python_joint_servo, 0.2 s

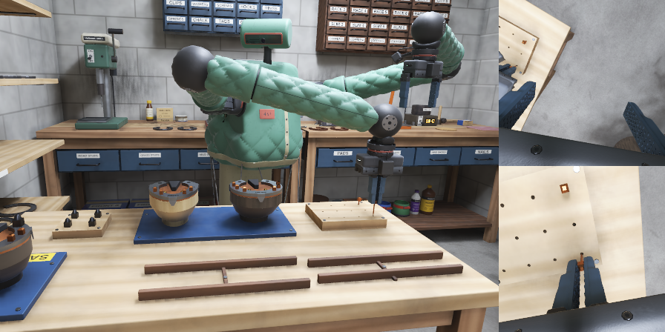R joints 104 29 -110 96 -80 76 -100, 810 -58 895, 0 0 -100, 28 96 0, 8. L joints 111 42 -92 104 -72 98 -116, 735 149 1140, 0 0 -100, 0 100 0, 110. Torso joints 571. Base. Camera 1479 -757 1198, -87 42 -24, 43 90 2
right.servo_j([1.811, 0.513, -1.915, 1.678, -1.390, 1.323, -1.749])
right.gripper.move(0.008)
left.servo_j([1.945, 0.726, -1.604, 1.819, -1.254, 1.707, -2.032])
left.gripper.move(0.110)
torso.move(0.571)
base.move(0.000, 0.000, 0.000)

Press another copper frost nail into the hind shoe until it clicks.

right.servo_j([1.864, 0.551, -1.909, 1.707, -1.351, 1.357, -1.765])
right.gripper.move(0.000)
left.servo_j([1.946, 0.726, -1.603, 1.819, -1.253, 1.708, -2.031])
torso.move(0.570)
